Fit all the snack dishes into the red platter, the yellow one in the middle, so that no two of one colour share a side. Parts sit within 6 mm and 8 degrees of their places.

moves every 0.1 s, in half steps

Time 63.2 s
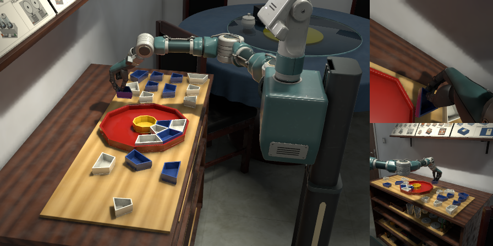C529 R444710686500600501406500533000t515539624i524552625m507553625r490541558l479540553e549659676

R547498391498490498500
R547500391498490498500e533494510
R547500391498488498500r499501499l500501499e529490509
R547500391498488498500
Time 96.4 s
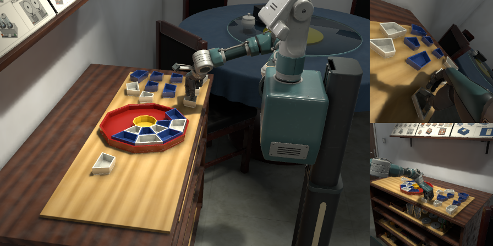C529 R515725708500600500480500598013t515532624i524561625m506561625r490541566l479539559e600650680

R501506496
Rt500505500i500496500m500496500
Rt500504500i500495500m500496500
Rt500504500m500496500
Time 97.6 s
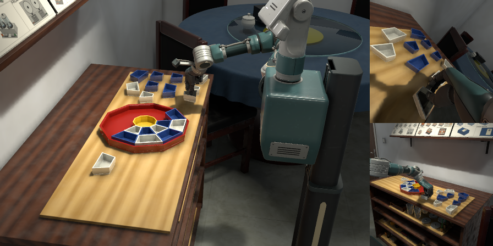C529 R514718707500600501479499598000t515541624i524554625m507554625r490541561l479540555e601649679

R468446445498482500500r500501497l500500498
R453466424498474500500
R445484412500468500500r500501497l500501498
R440496407500466500500
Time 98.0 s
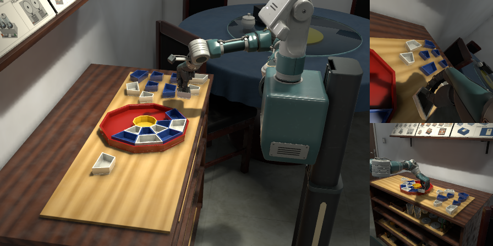C529 R505710693500600500462500592000t515540624i524554625m507554625r490541558l479540553e597650680

R440500405498468500500
R440500405498468500500t502519492r500501498l500501499
R442504408498468498500
R449510415498470498500
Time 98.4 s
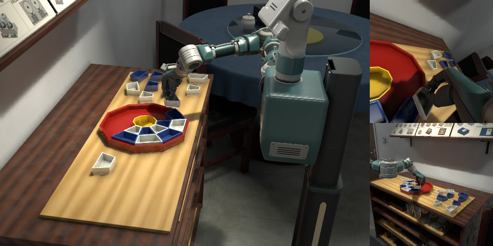C529 R492711673501600499441502581000t515540624i524554625m507554625r490542556l478541552e584654682

R457514427498474500500
R469512447500482502500
R482506468500490502500
R493502484
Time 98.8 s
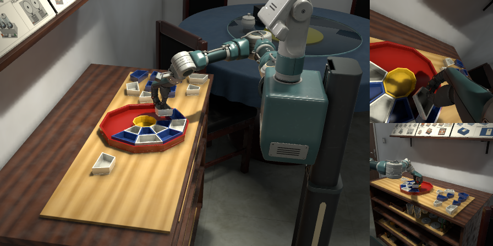C529 R484714661502600499430502571000t515540624i524554625m507554625r490542556l478541551e576657682

R499500494500498500500
hold
R502498498
hold
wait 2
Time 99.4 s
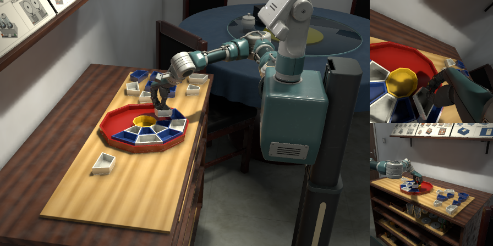C529 R484714661502600498429502571000t515540624i524554625m507554625r490542556l478541551e575657682

R498506498500502500500i497492497m498490495r499501500l500501499
R498516498502506500500e490498500
R498520498
R500516498
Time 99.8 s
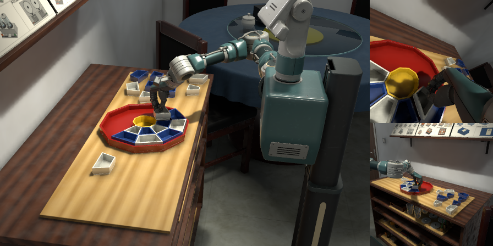C529 R484717661502600499431502572000t515540624i523554625m505554625r490543556l478542551e574657682

R502518498
R502520498
R501522496
R501520496
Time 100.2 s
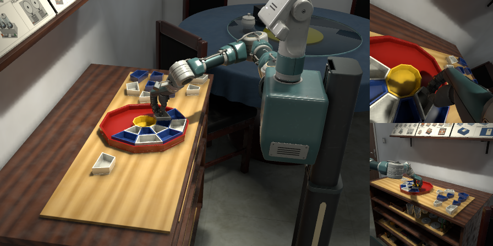C529 R484722661502600499431502572000t514540624i523554625m505554625r490543556l478542551e573658682

R501514494
R503510494
R503506494500498500500
hold
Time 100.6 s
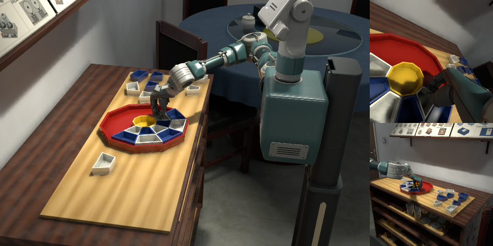C529 R484724660502600499431502572000t514540624i523554625m505554625r490543556l478542551e573659682

hold
Rt502514495i499493498m500493497
R500498498t500505498i500498499m500498499
R500496498t500499500i500501500m500501500
R501494496t500499500m500501500
R503486496t500499500i500502500m500502500
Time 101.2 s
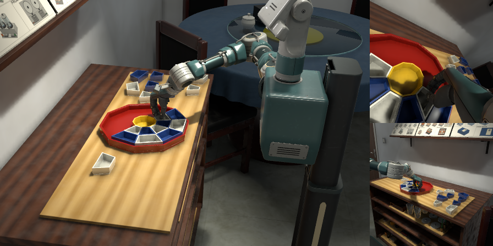C529 R484723660502600499430502572002t514538624i523556625m505555625r490543556l478542551e573659682

R502476498t500498500i500503500m500502500
R502462498t500495500i500505500m500505500r500499501l500499501
R502450498r500500503l501497503
R502454498t501496500m501504500r500498506l501497506
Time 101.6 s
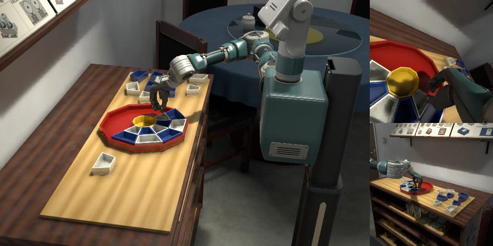C529 R484716660502600499430502572010t514534624i523560625m505559625r490542557l478541552e574657682

R502468498502500502500r500499504l501499504
R501484496r500498506l500500502
Rr500499505l500500502
R500498498r500499503
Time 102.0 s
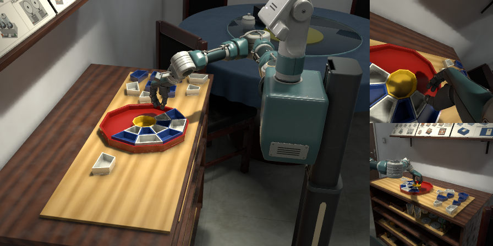C529 R484712660501600500430501572013t515533624i523561625m506561625r490540565l478539557e575657682

R502498498r500500502
Rl501500502
hold
hold
Rl500500501 B500498500
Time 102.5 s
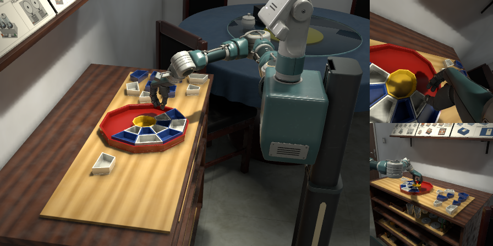C529 R484712660501600500430501572013t515533624i523561625m506561625r490540566l479539559e575657682

B500493500
B500485500
B500477500
B501471500
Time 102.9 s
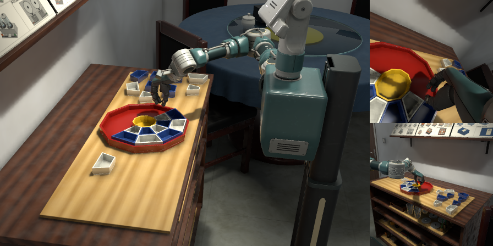C529 R485712667501600500430501572013t515533624i523561625m506561625r490540566l478539559e576657688

B501465500
B501460499
B500456499
B500454500
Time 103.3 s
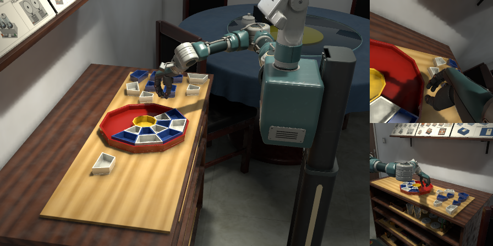C529 R488712685501600500431501572013t515533624i523561625m506561625r490540566l478539559e578657704

B500453500
B501452500
B501453499
B500456500
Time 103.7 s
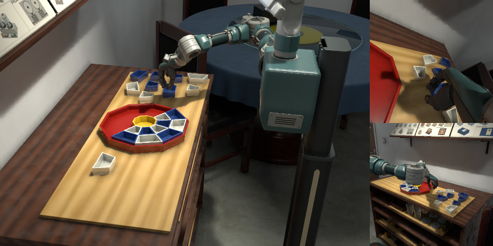C529 R490712706501600500431501572013t515533624i523561625m506561625r490540566l478539559e581657724

B500461500
B500465500
B501471500
B500477500
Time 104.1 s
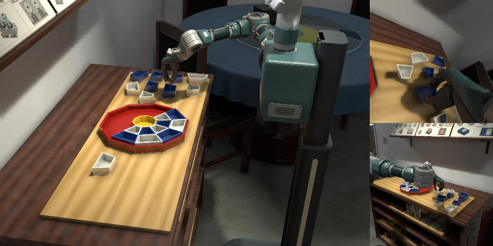C529 R492712720500600500431501572013t515533624i523561625m506561625r490540566l478539559e583657740

B500485500
B500492500
hold
hold
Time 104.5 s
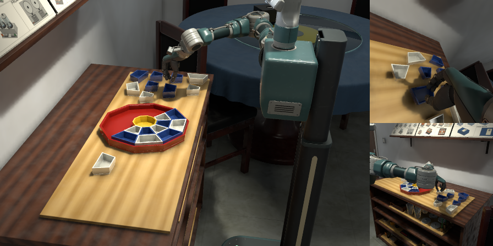C529 R493712722501600500431501572013t515533624i523561625m506561625r490540566l478539559e583657744

hold
hold
hold
R502498509500496500500
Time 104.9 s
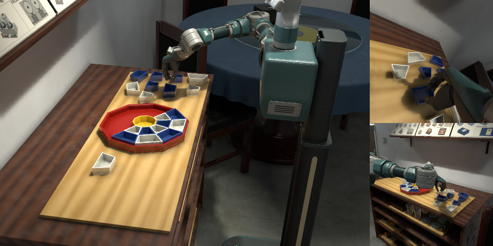C529 R493712722501600500430501572013t515533624i523561625m506561625r490540566l478539559e584657744

R501498518500490500500
R501498537500480500500
R502498553500472500500
R504498564502468502500
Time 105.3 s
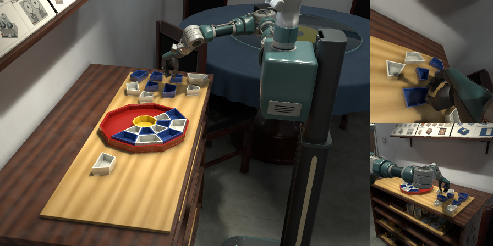C529 R493712732501600500420501559013t515533624i523561625m506561625r490540566l478539559e590655744

R504498566500466502500
R502498565500466500500
R502500565500466502500
R502508565500466502500
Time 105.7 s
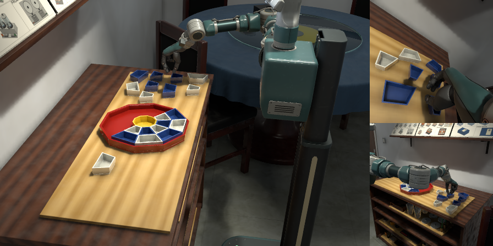C529 R493713747501600499407501537013t515533624i523561625m506561625r490540566l478539559e598653744

R504516566502466502500
R503524560502470502500
R503528551502474500500
R502522535502480500500
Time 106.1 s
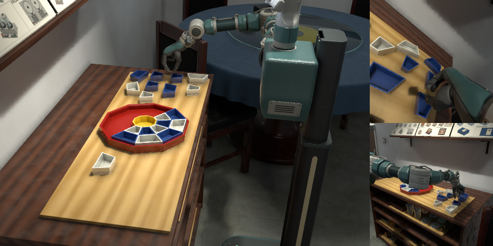C529 R493718759500600500401500517013t515533624i523561625m506561625r490540566l478539559e598653744

R502514521502488500500
R502506509
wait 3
R501498496
hold
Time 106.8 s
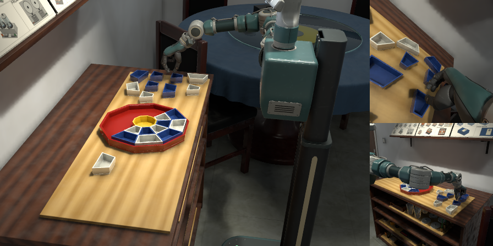C529 R493719761500600500401500514013t515533624i523561625m506561625r490540566l478539559e597653744

hold
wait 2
R501498494
hold
hold
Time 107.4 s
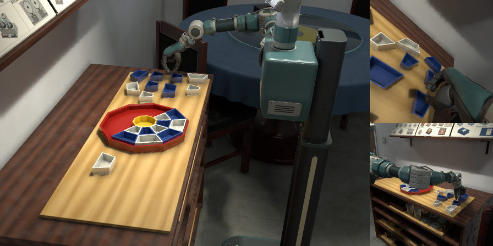C529 R493719761500600500401500514013t515533624i523561625m506561625r490540566l478539559e597653744

R503498496
hold
R503500496
R504504499500498500500
R504510501
R504518501500498500500
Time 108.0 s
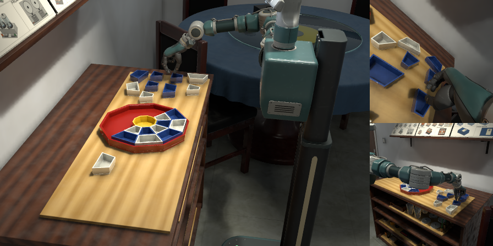C529 R494721761500600500401500513013t515533624i523561625m506561625r490540566l478539559e597653744

R504522499
R503522496
R503518496t500502500i501497500m500498500
R500512498t500504500i501495500m500495500
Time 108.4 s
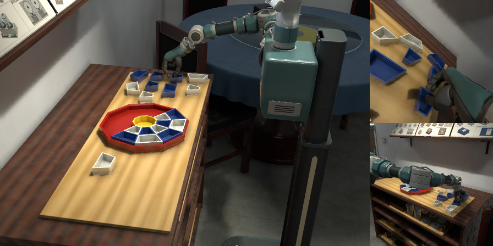C529 R494725761500600500401500512013t515533624i523561625m506561625r490540566l478539559e596654744

R500508498t500504500i500495500
Rt500504500i500494500m500495500
Rt500504500i500494500m500495500
Rt500504500m500495500
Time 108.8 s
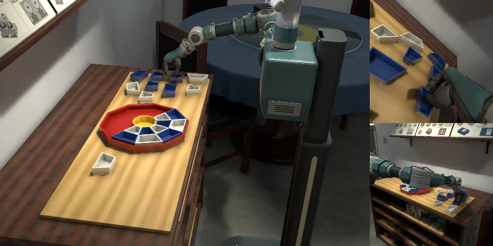C529 R494727761500600500401500512002t515537624i524554626m506555625r490540566l478539559e595654744

Rt500501500i499498499m500499500
Rt501508497i498495498m500498498r500500499l501500499
R502498498t501516493i498492496m499495496r500500497l501500497
R502488498t502520491i498490495m499492495
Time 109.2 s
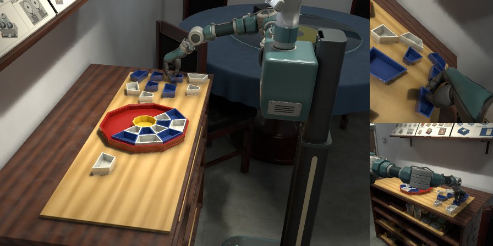C529 R494727761500600500401500512000t515539624i524553626m506554625r490540565l479539558e595654744

R503474496t502518493r500500497
R501452492t502518493i497491496r500500497l501501498
R499436486500498500500l501501498
R491436464500494500500r500500497l501501498
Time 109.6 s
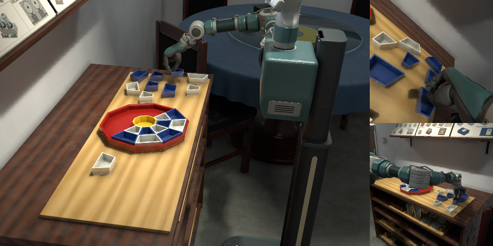C529 R494718760500600500401500512000t515539624i524553625m506554624r490540561l479540555e597653744

R480446441500492500500t503518493r500500497l500500498
R472466420500490500500
R467484404500486500500i498490496r500501497l500500498
R466494398500486500500
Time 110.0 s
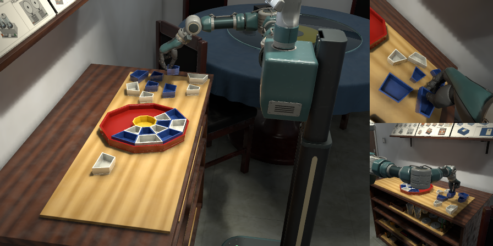C529 R488710745500600500400500504000t515539624i524553625m506554624r490540559l479540553e594654744

R466498398498486498500
R466498398498486498500r500501499l500501499
R466498398500486500500e449508501
R468498400500486500500
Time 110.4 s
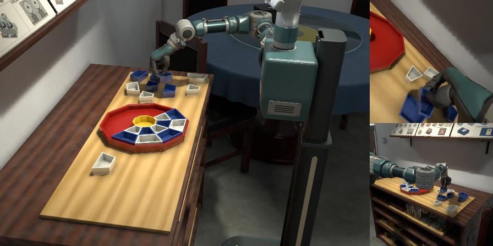C529 R481711723501600500400501494000t515539624i524552625m506554624r490542557l478541552e585656744

R468496400500486500500r499501499l500501499
R468498398500486500500
R466498398500486500500
R466500398500486500500
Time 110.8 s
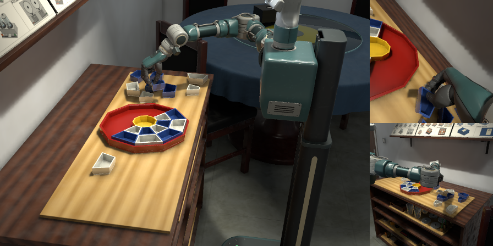C529 R473710702501600500401501483000t515539624i524552625m506554624r490542556l478542551e571659742

R466500398500488500500e430512481
R468498398500488500500e424508474
R468496400500486500500e424508470
R468498400500486500500e425510466
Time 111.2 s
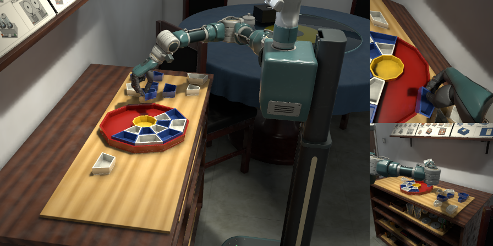C529 R467710683502600500403502475000t515539624i524552625m506554624r489542556l478542551e555662737

R466498400500486500500
R468498398500486500500
R466498398500486500500
R468500398500486500500
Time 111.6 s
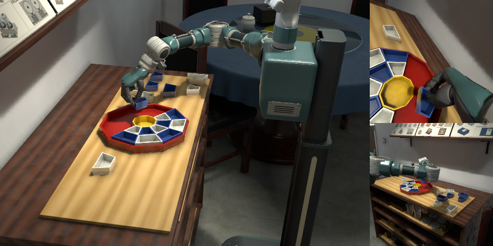C529 R458710660502600500407502464000t515539624i524552625m506554624r489542556l478542551e538664727

R467504402500488500500e433504443
R470510411500488500500
R476514422500490502500
R486514444500492502500
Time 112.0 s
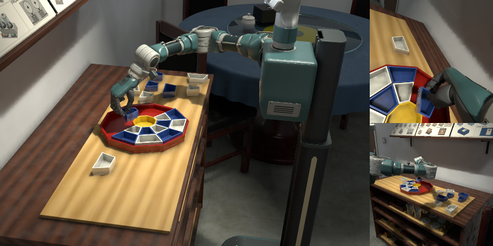C529 R452712642503600501410503456000t515539624i524552625m506554624r489542556l478542551e525666715

R492508466
R497502485500498500500
hold
R500498498
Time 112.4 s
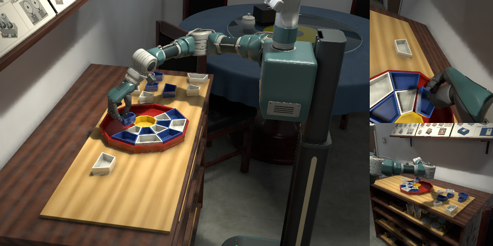C529 R450714636503600500411503454000t515539624i524552625m506554624r489542556l478542551e523667712

hold
hold
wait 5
R498508500504508501500
R494518501504514501500
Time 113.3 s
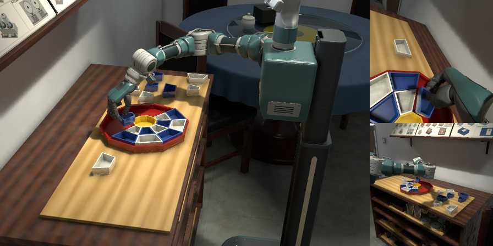C529 R449714637502600501410503456000t515539624i524552625m506554624r489542556l478542551e523667711

R496520499502510500500
R498518498
R500520498
R502522498
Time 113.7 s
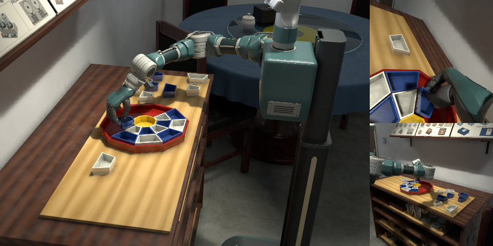C529 R448718637502600502409503460000t515539624i524552625m506554624r489542556l478542551e522669710

R502522498
R504518499
R505514497
R505510497
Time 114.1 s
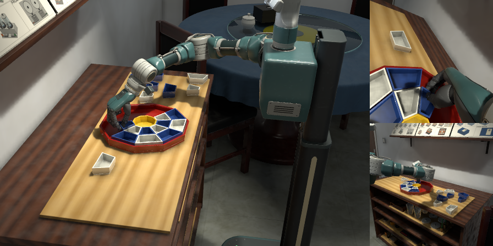C529 R449723637502600502409503460000t515539624i524552625m506554624r489542556l478542551e523671710

R505508497
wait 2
Rt502514495i498492497m500494497r500501500
R502498498t501505498i499497499m500498499r500501500
R502496498t500499500i500501500m500501500r500499500
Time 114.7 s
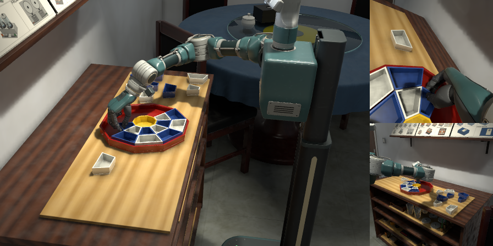C529 R449724637502600502409503460000t515539624i524553625m506554625r490543556l478542551e523672710

R502494498t500499500i500501500r500499500
R500488498t500498500i500502500m500502500
R502478500t500498500i500502500m500502500e498486502
R502464513t500496500i500506500m500505500r500500501l500499501e502476511
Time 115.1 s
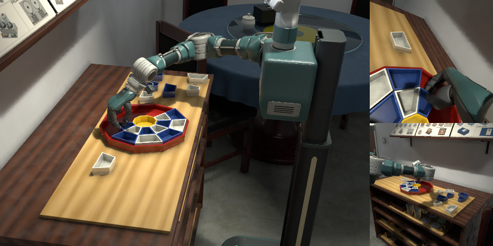C529 R449721637502600502409503460005t515536624i524555625m506557625r490542556l478542551e523670710

R501456529500502500500r500498503
R500460557500506500500r500499506l501498505
R499474581500508500500i499502500m500502500l501499504
R498488595500508500500r500500503l501499506
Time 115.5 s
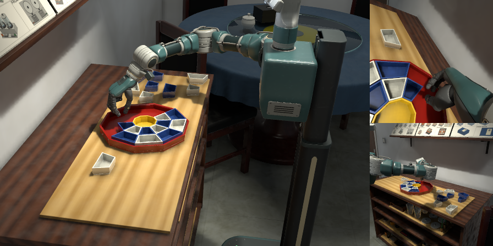C529 R449714651502600502407502463012t515533624i524561625m506561625r490541562l478540555e528666717

R496496599500508500500t500499501r500500502
R495500601500508502500m500500501r500500502l500499504e545492541
R497500601500508502500r500500502l500500502e542490536
R497498601500508500500r500500502e541494532
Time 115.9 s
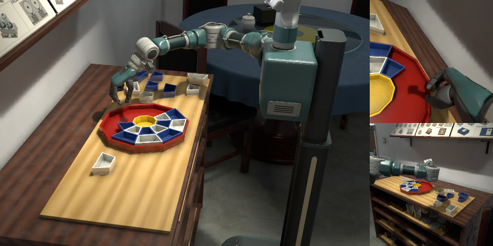C529 R448714671501600501405502468014t515532625i523561625m506561626r490541564l478539559e538664726

R498498599500508500500r500500502e538496527
R497498601500508502500
R497500601500508502500
R497500601500508500500
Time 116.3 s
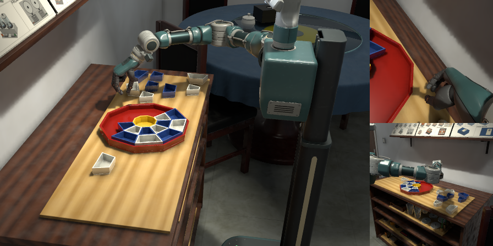C529 R447714696501600500403501475014t515532625i523561625m506561626r490540566l478539559e546664732

R498500599500508500500
R498506599500508502500
R498514599502508502500
R498522589502508500500e507502503
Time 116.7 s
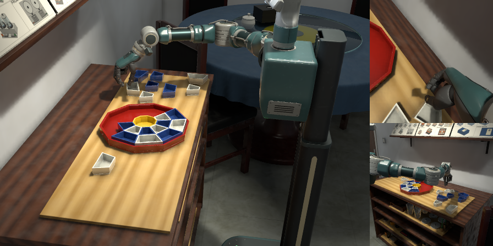C529 R446716718500600500402500480014t515532625i523561625m506561626r490540566l478539559e550665734

R498526575500506500500
R498522553500504500500
R500514531
R502504513502502502500
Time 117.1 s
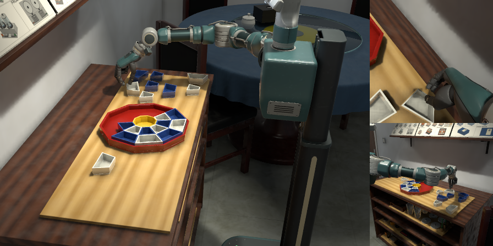C529 R445721728501600500401501483014t515532625i523561625m506561626r490540566l478539559e550665734

hold
hold
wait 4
R501498496
hold
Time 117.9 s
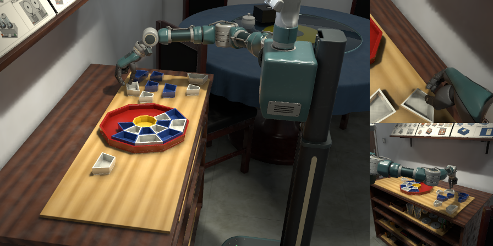C529 R445721728500600501401500483014t515532625i523561625m506561626r490540566l478539559e551666734

hold
hold
R505502497
R505508497498500500500
R505514497
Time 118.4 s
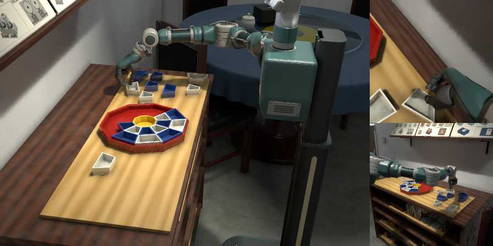C529 R445721728500600500401500483014t515532625i523561625m506561626r490540566l478539559e551666734

R503518496
R502518498
R502516498t500505500i500497500m500496500
R501510496t500507500i500495500m500494500
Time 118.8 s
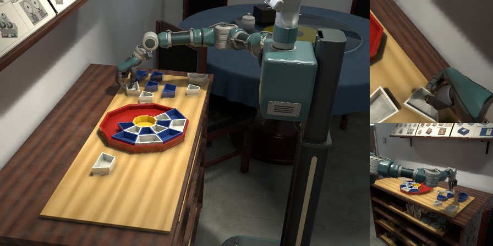C529 R446726728500600500401500483012t515533625i523560625m506560626r490540566l478539559e551668734

R501504496i500495500
Rt500506500i500495500m500494500
Rt500501500i500495500m500494500
Rt500500499i500495500m500499499
